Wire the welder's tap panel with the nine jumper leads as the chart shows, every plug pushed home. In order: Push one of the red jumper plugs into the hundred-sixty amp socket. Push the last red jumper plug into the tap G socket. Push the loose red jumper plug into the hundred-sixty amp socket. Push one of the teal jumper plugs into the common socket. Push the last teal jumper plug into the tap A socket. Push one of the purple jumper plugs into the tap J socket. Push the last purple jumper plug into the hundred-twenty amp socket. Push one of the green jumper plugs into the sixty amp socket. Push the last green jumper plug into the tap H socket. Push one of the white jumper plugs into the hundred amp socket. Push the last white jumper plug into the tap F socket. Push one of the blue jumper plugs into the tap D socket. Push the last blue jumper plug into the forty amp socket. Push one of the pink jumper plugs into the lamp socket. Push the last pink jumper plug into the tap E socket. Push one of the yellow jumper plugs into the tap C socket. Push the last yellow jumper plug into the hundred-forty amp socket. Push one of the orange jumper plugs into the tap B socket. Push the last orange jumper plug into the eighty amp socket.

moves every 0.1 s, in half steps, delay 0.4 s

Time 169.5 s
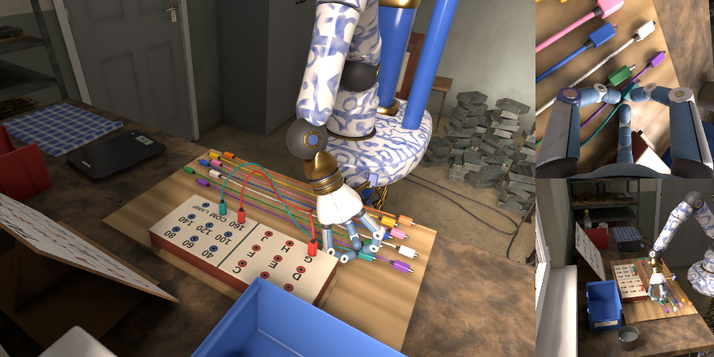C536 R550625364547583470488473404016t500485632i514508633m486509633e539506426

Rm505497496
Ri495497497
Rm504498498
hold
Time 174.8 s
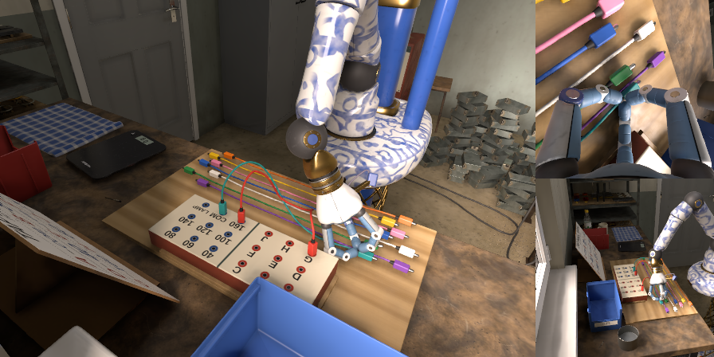C536 R550625364547583470487473405006t500487631i509504630m491505631e539506427

Rt500502499i499500500m502497498
Rm502497499
Rt500503499
hold
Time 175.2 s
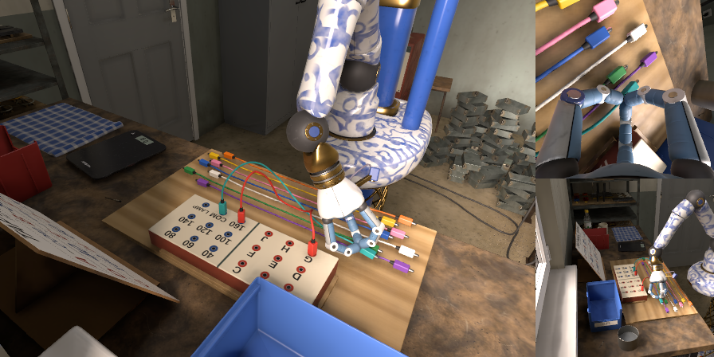C536 R550620364547583470488472405003t500489631i507504629m492506631e541504429

R500494500
R500484500i499500500m503497498
R498466498
R494448496502502502500
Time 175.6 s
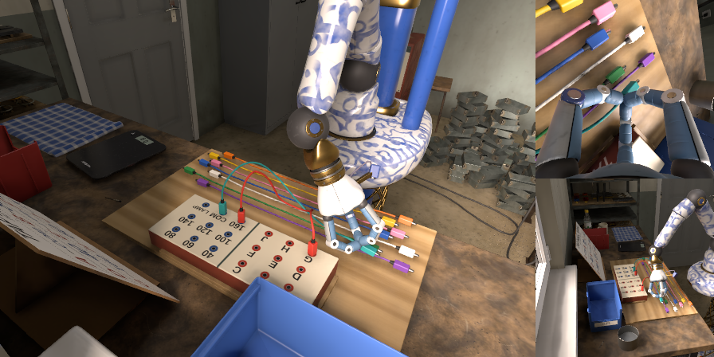C536 R550620364547583470488472405003t500489632i506504629m492506632e541504429

R482430490508506508500t500503499i499499500m504497497
R468416480512508514500t500504498i498499499m505496496
R450412468518512520500i497498499m506495496
R434414456522514526500t500505497i496497498m507495495
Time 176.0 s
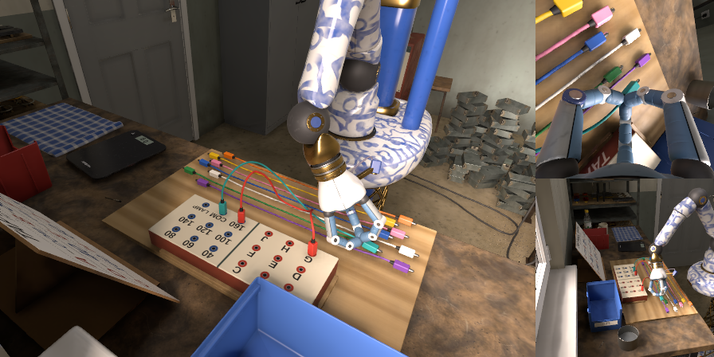C536 R549615364547583470488472405002t500490632i506504630m492506632e543500433

R418434448524516528500t500506497i495497497m508494494
R404460442524516528500t500507496i494497496m509493493
R398490438524516530500e494560414
R400516436526514532500t500507495i493496495m510493492e492582400
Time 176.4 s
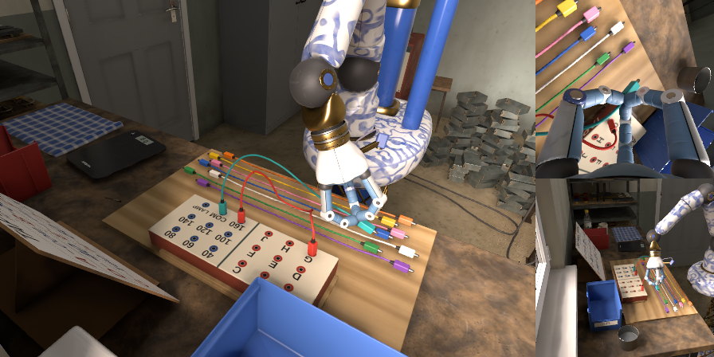C536 R540597359534591476483481403002t500490632i506503630m492506632e550497436

R426540450528510532500
R456560470528506532500
R482560484524502528500
R494548492518500520500
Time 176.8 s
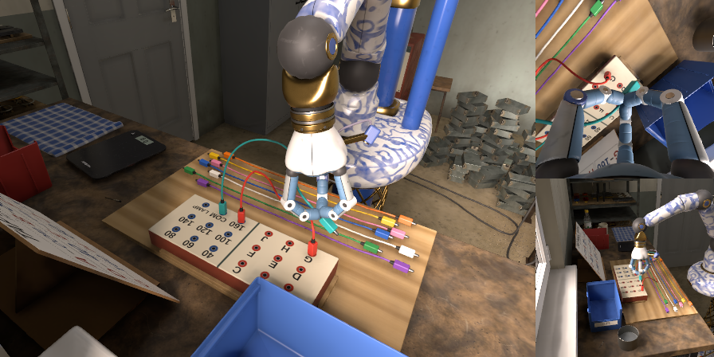C536 R519590347512599491475494403001t500491632i505503630m492506633e549510419

R500532498510500512500
R500518500504500506500
R500508500502500504500
R500502500
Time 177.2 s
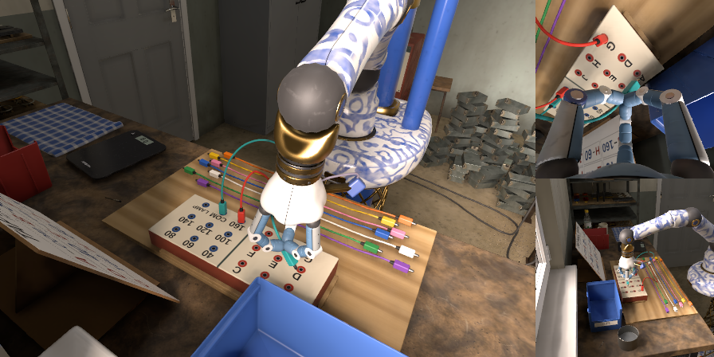C536 R510602341491599510471507405001t500491632i505503630m492506633e550524406

hold
hold
hold
hold
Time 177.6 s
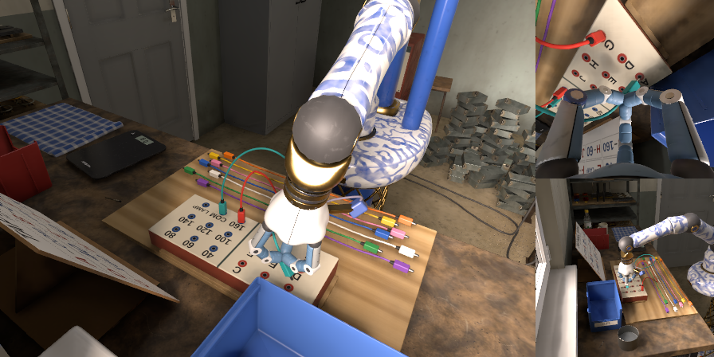C536 R510605341487598514470509405001t500491632i505503630m492506633e552526405

R500506504498500498500
R500514506494500496500
R494516502
R490516498
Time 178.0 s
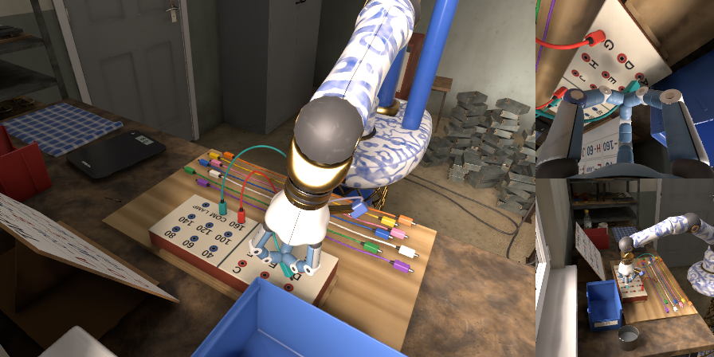C536 R510605341486598514470509405001t500491632i505503630m492506633e552526405

R490514496
R494510498
R500502496496500496500
R506496494494500494500
